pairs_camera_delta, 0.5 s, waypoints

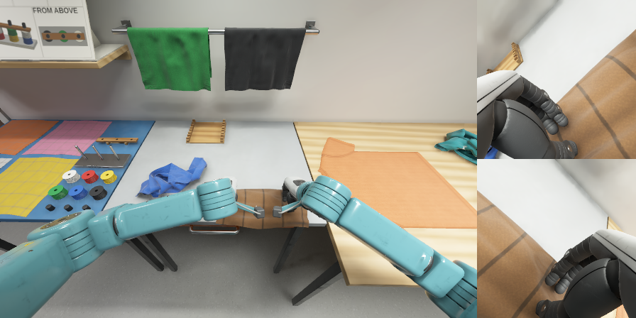R 150 135 562, 0 70 72, 1 -72 70, 20, tips 15 29 124, 21 64 125, 4 64 125. L -25 134 563, -1 69 72, -1 72 -69, 20, tips 16 -30 124, 21 -64 126, 4 -65 125. Base. Head 0 45. Camera 1290, 0 -71 -71

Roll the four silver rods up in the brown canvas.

R: position x=+0 y=-1 z=+11 grip=+1 thumb thumb_x=+0 thumb_y=-1 thumb_z=+0 index index_x=+0 index_y=+0 index_z=+0 middle middle_x=+0 middle_y=+0 middle_z=+0 | L: position x=+0 y=-2 z=+11 grip=+1 thumb thumb_x=+0 thumb_y=+0 thumb_z=+0 index index_x=+1 index_y=-1 index_z=+0 middle middle_x=+0 middle_y=+0 middle_z=+0 | base forward=+0 left=+0 turn_left=+0.0 | head pan=+0.1 tilt=+0.0
